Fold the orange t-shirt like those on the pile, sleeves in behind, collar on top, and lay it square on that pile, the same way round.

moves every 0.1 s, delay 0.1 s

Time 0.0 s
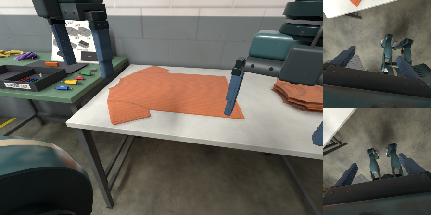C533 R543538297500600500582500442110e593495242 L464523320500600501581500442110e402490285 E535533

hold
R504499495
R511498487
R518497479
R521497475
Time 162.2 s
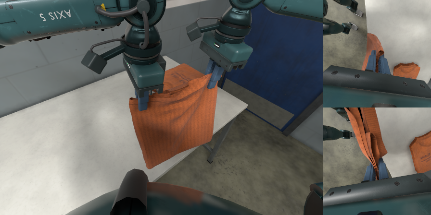C545 R533564335491600503463494593009e605518300 L486564316490599503463493593008e420518299 E491546

R489499492500516502500 L481499518500516502500e488491493
R488499491500516501500 L482499518501516501500e489494494
R487500491501515501500 L483500518501516501500
R487500492501515501500 L484500518501515501500
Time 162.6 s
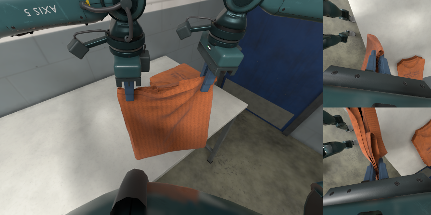C545 R528564332490599506486493599009e603516300 L478563324489599506486492599008e414516296 E491546

R487500492501515501500 L485500518501515501500
R486500491500515501500 L486500518501515501500
R485499491500515502500e490490503 L486500517501515501500
R484499491501515502500 L487499518501515501500
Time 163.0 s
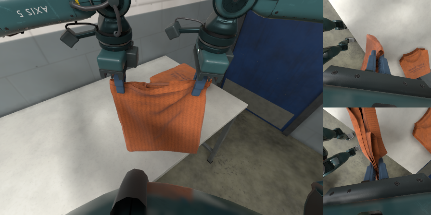C545 R522564328490599509508491599009e600514302 L471563332490599510508491599008e411518295 E491546

R484500491501515501500 L489500517501515501500
R484500492501514501500 L490500517501514501500
R484500493501514501500 L490500516501514501500
R484500493501514501500 L491500515502514501500
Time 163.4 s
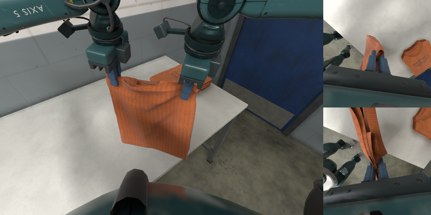C545 R515564324491599514530490595009e595510304 L467563340491599513530490595008e409519294 E491546

R483499493501513500500 L492499514502513501500
R483499494501513500500 L492499514501512501500
R483500495501513501500 L493500514501512500500
R484500495501512501500 L494500513502512500500
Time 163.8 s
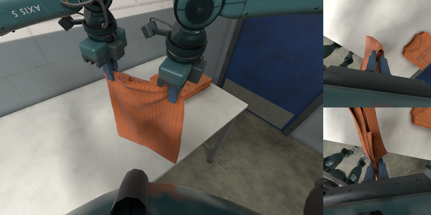C545 R507564322493598517548488587009e587506307 L463563346493598517548489587008e407520294 E491546

R484499495501511501500 L495500512502512500500
R484499495501511500500 L495500511501511500500
R485500496501511500500e480489501 L495500510501510501500
R485500496501510501500 L496500510501510501500
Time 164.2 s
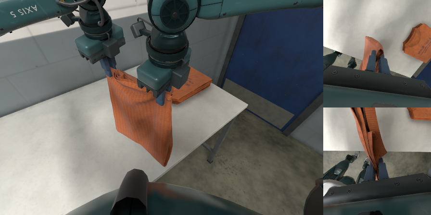C545 R500564320496598519562487577009e578503309 L461563351496598519562487577008e406521294 E491546

R486500496501509501500 L497500509501509500500
R487500497501508500500 L498499508501509500500
R488500498501508500500 L497499507501508500500
R489499498501508500500 L498500506501507500500
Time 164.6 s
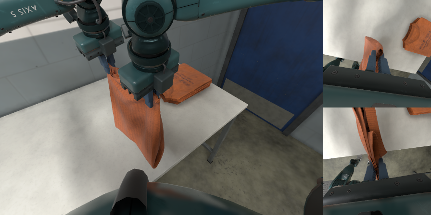C545 R494564318498598521572486568009e570500310 L459563355498598521573487568008e406522294 E491546

R490499498500507500500 L498500506501506500500
R491500498500505500500 L499500505501506500500
R495500499
L500500501500501500500
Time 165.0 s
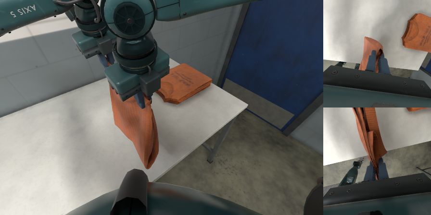C545 R490564318501598522578486561009e564499310 L459563358500597522578486561008e406523294 E491546

R500499500500501501500 L500499500
hold
hold
hold
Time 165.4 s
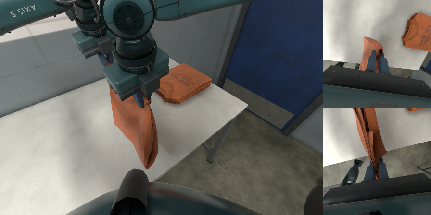C545 R489564318500598522578487561009e564499310 L458563358500597522578486561008e406523294 E491546

R500500500
L500500500
hold
B501498501
B503495501
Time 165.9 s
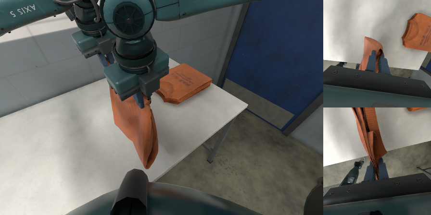C545 R489564318500598522578487561009e564499310 L458563358500597522578486561008e406523294 E491546

B506491501
B508487502
B510484503
B512480504
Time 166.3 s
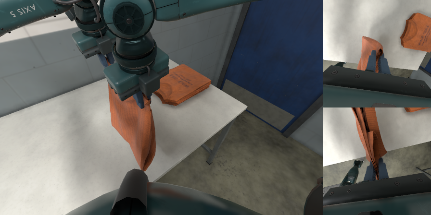C545 R489564318500598522578487561009e563499309 L458563358500597522578486561008e405523293 E491546

B514477504
B516475505
B517472505
B519470505
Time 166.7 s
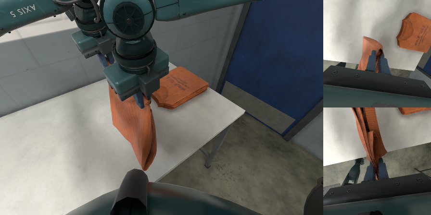C545 R489564318500598522578487561009e562499309 L458563358500597522578486561008e405523293 E491546

B520468506
B521466506
B522464507
B523463507
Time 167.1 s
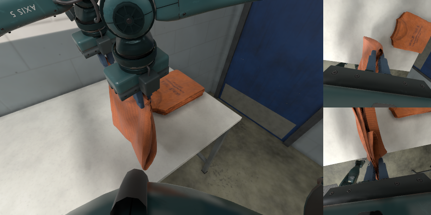C545 R489564318500598522578487561009e562499308 L458563358500597522578486561008e404523293 E491546

B523462507
B523462507
B523462507
B524462507
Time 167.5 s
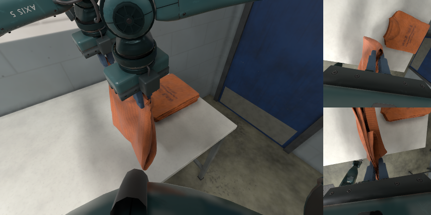C545 R489564318500598522578487561009e562499308 L458563358500597522578486561008e404523293 E491546

B524463507
B522464506
B521465506
B521466506
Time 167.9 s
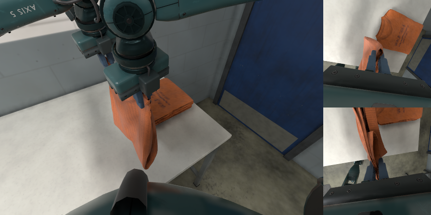C545 R489564318500598522578487561009e562499308 L458563358500597522578486561008e404523293 E491546

B520468506
B518471505
B516473505
B515475505
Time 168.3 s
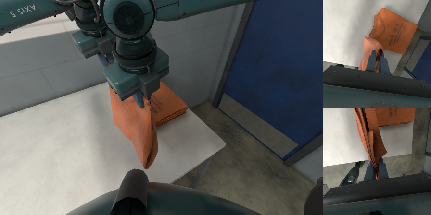C545 R489564318500598522578487561009e562499309 L458563358500598522578486561008e404523293 E491546

B513479504
R500500500 B511482503
B509485502
B507488502
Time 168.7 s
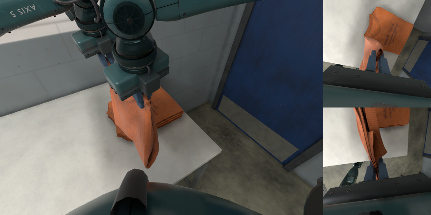C545 R489564318500598522578487561009e563499309 L458563358500597522578486561008e405523293 E491546

B505492502
B503496501
hold
B500500500
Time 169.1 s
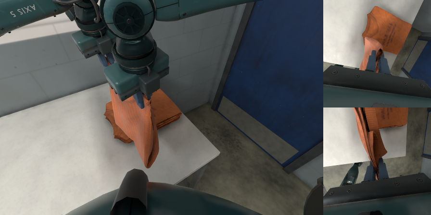C545 R489564318500598522578487561009e564499310 L458563358500597522578486561008e406523294 E491546

B501499500
B502497500
B502496501
B502496501
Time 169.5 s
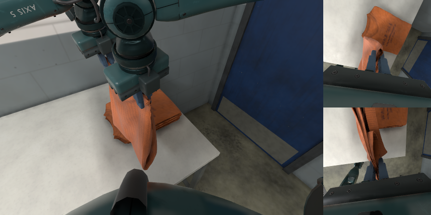C545 R490564318500598522578487561009e564499310 L458563358500597522578486561008e406523294 E491546

B503496501
B503495501
B504494501
B504493501
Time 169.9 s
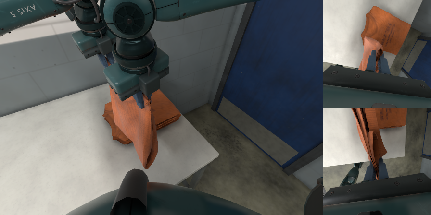C545 R490564318500598522578487561009e564499310 L458563358500597522578486561008e406523294 E491546

B504493501
B504493501
B505492502
B505492502
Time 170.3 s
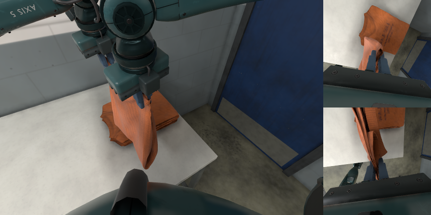C545 R489564318500598522578487561009e563499310 L458563358500597522578486561008e406523294 E491546

B505492501
B505491501
B506491502
B506491502
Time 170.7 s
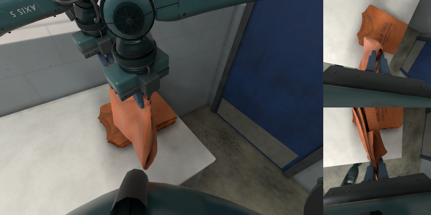C545 R490564318500598522578487561009e563499310 L458563358500597522578486561008e405523294 E491546

B506491502
B505491502
B505491501
B505491501
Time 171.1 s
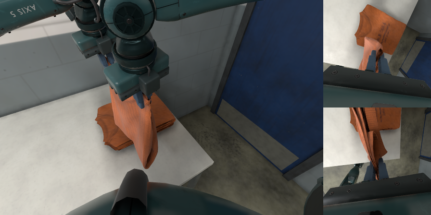C545 R490564318500598522578487561009e563499310 L458563358500597522578486561008e405523294 E491546

B505491502
B505492502
B505492501
B505493501
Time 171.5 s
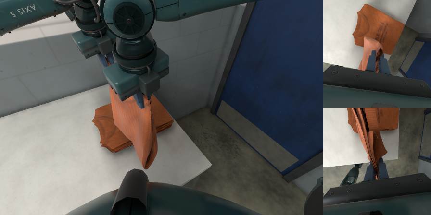C545 R489564318500598522578487561009e563499310 L458563358500597522578486561008e405523294 E491546

B504493501
B504494501
B504494501
B503495501
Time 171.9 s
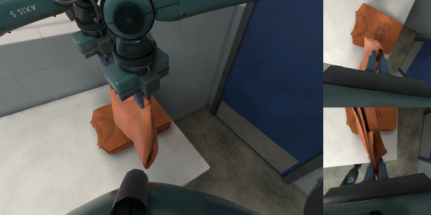C545 R489564318500598522578487561009e563499310 L458563358500597522578486561008e406523294 E491546

B503496501
B502496501
B502497501
B501498500
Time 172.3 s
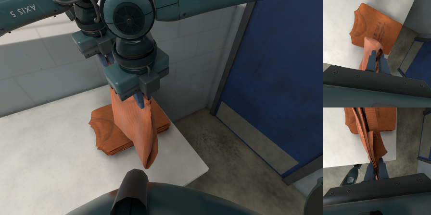C545 R490564318500598522578487561009e564499310 L458563358500597522578486561008e406523294 E491546

B501499500
hold
hold
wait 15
R499499502502501499500 L501499503502501499500
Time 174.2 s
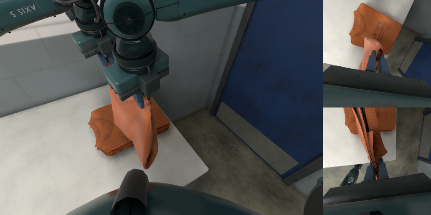C545 R489564318500598522578487561009e564499310 L458563358500597522578486561008e406523294 E491546

R499497505504501497500 L501497507504501497500
R498496507506502496500 L501497509505502496500
R498496508507502495500 L501496511506502495500
R498496509508502494500 L502496513507503494500
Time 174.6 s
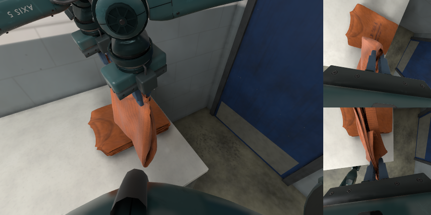C545 R489563320504596527579481559009e561497309 L459562360504596527579480559008e405523294 E491546

R497495511508503494500 L502495514508503494500
R497495511508503494500 L502495514509503494500
R497495510508503494500 L502495513508502493500
R498495509508502494500 L502496513507502493500
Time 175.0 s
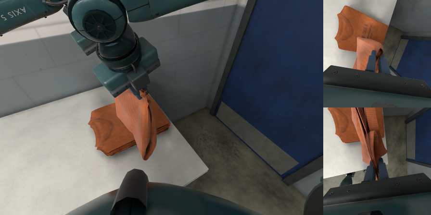C545 R488561324514592537578467553009e554494308 L460560366514592537579467552008e402525292 E491546

R498495509507502494500 L502495512507502494500
R498497508505502495500 L502496510506502495500
R498497506504501496500 L502498508504501496500
L501499504503500498500
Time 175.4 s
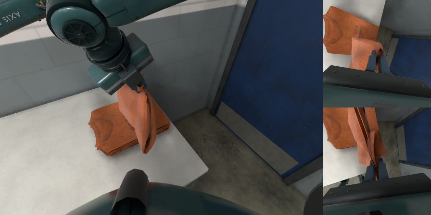C545 R487559328523586545577456547009e547492306 L461558371523586545577455546008e400528292 E491546

hold
L500499500
hold
R500500500
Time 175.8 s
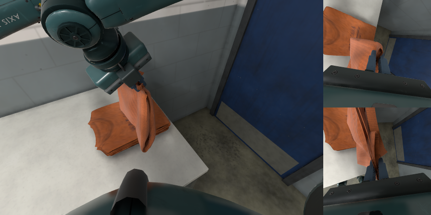C545 R487559329524585547576454546009e546492306 L461558372524585547576453545008e400528291 E491546

B501498500
B503492500
B506484500
B509476500
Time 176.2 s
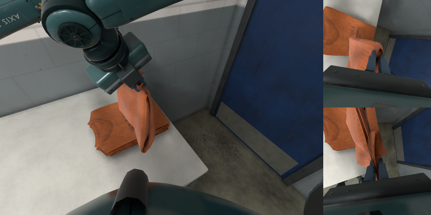C545 R487559329524585547576453546009e546492306 L461558372525584547576453545008e400528292 E491546

B511471501
B512469501
B512470500
B511474500
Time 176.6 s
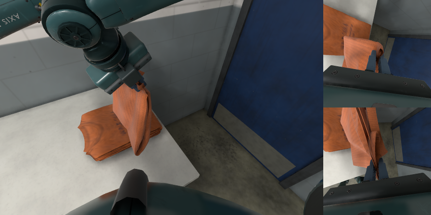C545 R487559329524585546576454546009e546492306 L461558372524585547576453545008e400528291 E491546

R500500500501501499500 B509479501
B506486501
B502493500
hold
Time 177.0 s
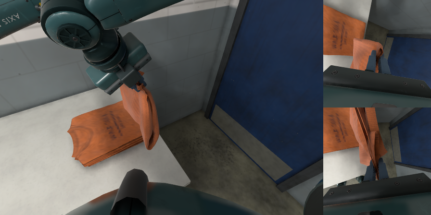C545 R487559329525585547576453545009e545492305 L461558372524585547576453545008e399528291 E491546

hold
hold
hold
hold
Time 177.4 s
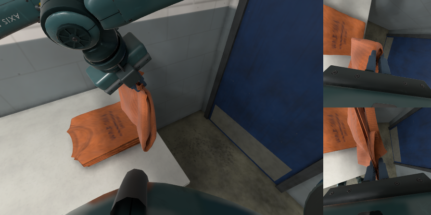C545 R487559329525585547576453545009e545492306 L461558372524585547576453545008e400528291 E491546

hold
hold
hold
R500500500
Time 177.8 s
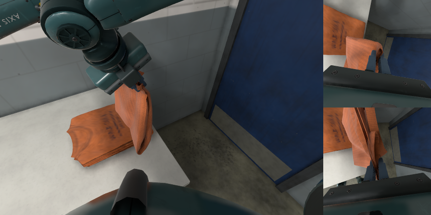C545 R487559329525585547576453545009e545492305 L461558372524585547576453545008e400528291 E491546

hold
hold
hold
hold
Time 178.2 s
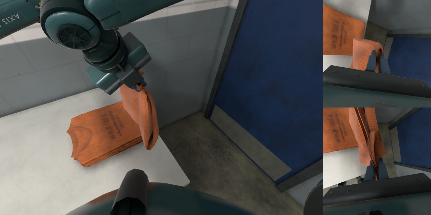C545 R487559329525585547576453545009e545492305 L461558372524585547576453545008e400528291 E491546

hold
hold
hold
hold
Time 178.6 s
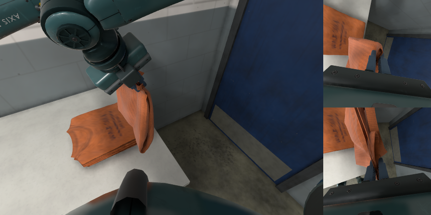C545 R487559329525585547576453545009e545492305 L461558372524585547576453545008e400528291 E491546

hold
hold
hold
hold
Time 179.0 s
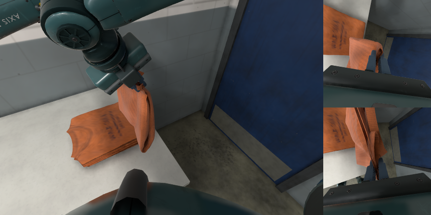C545 R487559329525585547576453545009e545492305 L461558372524585547576453545008e400528291 E491546

hold
hold
hold
hold
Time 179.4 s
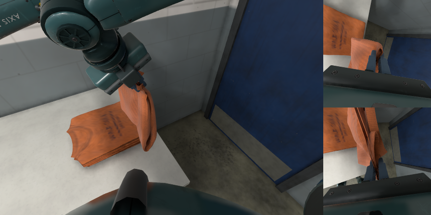C545 R487559329525585547576453545009e545492305 L461558372524585547576453545008e400528291 E491546

hold
hold
hold
hold
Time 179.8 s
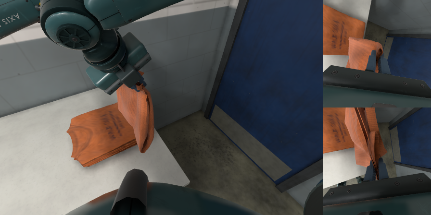C545 R487559329525585547576453545009e545492305 L461558372524585547576453545008e400528291 E491546

hold
hold
hold
hold
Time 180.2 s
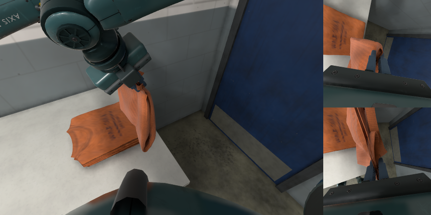C545 R487559329525585547576453545009e545492305 L461558372524585547576453545008e400528291 E491546

R501500503501500499500 L501500503501500499500
R502499507502500498500 L502500507501500498500
R503500510502500497500 L503501510502500497500
R503500512503499497500 L503501512502500496500
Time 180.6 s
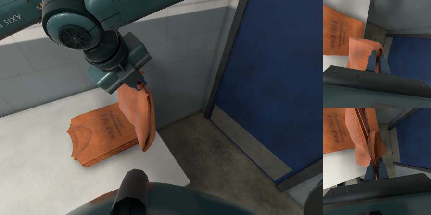C545 R487559330526584548575451545009e545492306 L461558374526584548575452545008e400529292 E491546

R503500513503499496500 L503501513503500496500
R504501514503500496500 L503500514504499496500
R504501516504500495500 L504501516504499495500
R504501517504499495500 L505501517504499495500
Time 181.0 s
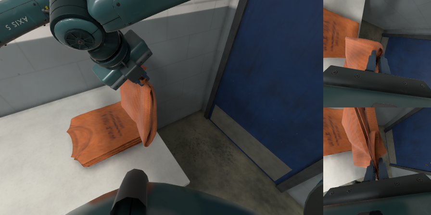C545 R489559336530581551572446543009e544493306 L463558379530580551572445543008e402531293 E491546

R504501518504499495500 L504501518504499495500
R505500518504500495500 L505500519504500495500
R505500519505499495500 L505501519505500495500
R505501519505499494500 L505501519505499494500
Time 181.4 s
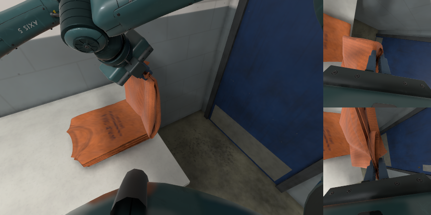C545 R491560344536575556567438540009e542494306 L465558387536575556567438541008e406534295 E491546

R505501519504499494500e493501499 L504501519504499494500
R505500519504499495500 L505501519504499494500
R505500519505499495500 L505501519505499494500
R505501519505500494500 L505500518505499495500
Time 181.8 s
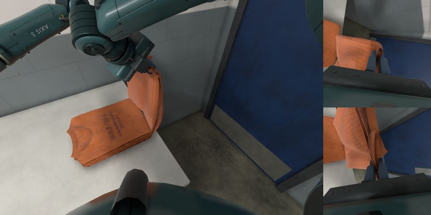C545 R493560352541568561561430537009e540495307 L467559396541568560561430537008e410537298 E491546

R504501518504500494500 L504500518504499495500
R504500517504499495500 L505501517504499495500
R504500516504499496500 L505501516504499495500
R504501514503499496500 L504500515504499495500
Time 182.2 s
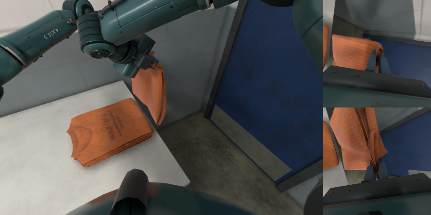C545 R495560361546561565555423533009e537498307 L469560404545561565555423534008e416540300 E491546

R503501513503499496500 L503500514503500496500
R503500512503499496500 L503500512503500497500
R503500510503500497500 L503500510503499497500
R503500508502500498500 L502500508502499497500
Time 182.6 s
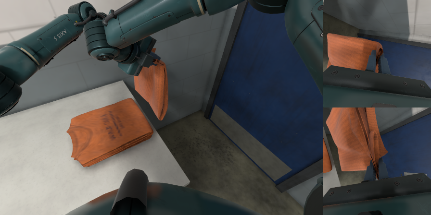C545 R497561367549555568549419531009e536500308 L471560410549555568550419530008e422541302 E491546

L501500505
hold
R500500500
hold
